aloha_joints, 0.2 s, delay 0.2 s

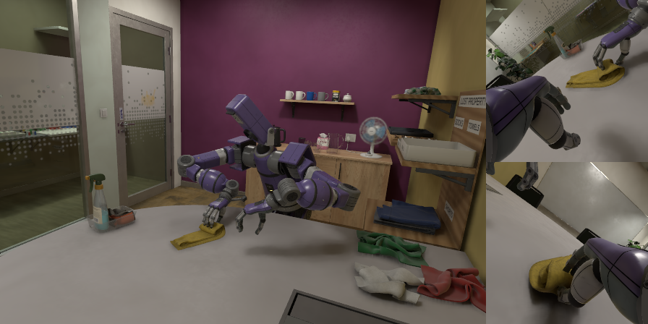R joints 118 29 -114 136 1 -92 106, 472 5 28, 45 10 -89, 86 20 46, 29, tips 16 31 122, 21 72 124, 4 78 124, -13 79 122. L joints 86 72 -41 107 105 -61 -32, 518 253 114, 10 -15 -98, -54 83 -18, 47, tips 15 -16 125, 21 -78 126, 4 -78 126, -12 -79 121. Torso joints 267. Base. Camera 1330 910 617, -74 -64 -22, -66 75 4
[1.496, 1.264, -0.717, 1.862, 1.839, -1.069, -0.563, 0.49, 0.015, -0.016, 0.125, 0.021, -0.078, 0.126, 0.004, -0.078, 0.126, -0.012, -0.079, 0.121, 2.053, 0.498, -1.981, 2.366, 0.023, -1.603, 1.843, 0.30, 0.016, 0.031, 0.122, 0.021, 0.072, 0.124, 0.004, 0.078, 0.124, -0.013, 0.079, 0.122, 0.267, 0.000, 0.000, 0.000]

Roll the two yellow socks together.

[1.496, 1.264, -0.717, 1.862, 1.839, -1.069, -0.563, 0.48, 0.015, -0.016, 0.125, 0.021, -0.077, 0.125, 0.004, -0.078, 0.125, -0.012, -0.079, 0.121, 2.053, 0.495, -1.975, 2.348, 0.037, -1.586, 1.838, 0.20, 0.016, 0.029, 0.123, 0.021, 0.068, 0.125, 0.004, 0.072, 0.124, -0.013, 0.073, 0.122, 0.267, 0.000, 0.000, 0.000]
